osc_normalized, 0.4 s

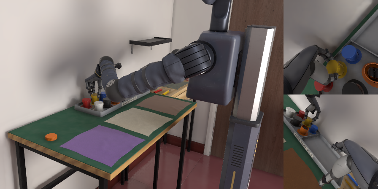R 496 -283 122, 27 12 -96, 87 41 29, 96, tips 15 -12 123, 21 106 124, 4 106 125, -13 107 122, -28 104 102. L 674 2 67, 1 2 -100, -97 26 -1, 37, tips 16 -19 124, 24 -71 125, 6 -72 125, -10 -43 56, -22 -42 51. Base. Camera -226 1129 541, 45 -84 -31, -87 -49 5

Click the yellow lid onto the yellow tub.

[0.000, 0.000, 0.000, 0.000, 0.000, 0.000, -1.00, 0.000, 0.000, 0.000, 0.000, 0.000, 0.000, 0.000, 0.000, 0.000, 0.000, 0.000, 0.000, 0.000, 0.000, 0.000, 0.000, 0.001, -0.046, 0.000, 0.000, 0.000, 0.54, 0.000, 0.000, 0.000, 0.000, 0.000, 0.000, 0.000, 0.000, 0.000, 0.000, 0.000, 0.000, 0.000, 0.000, 0.000, 0.000, 0.000, 0.000]
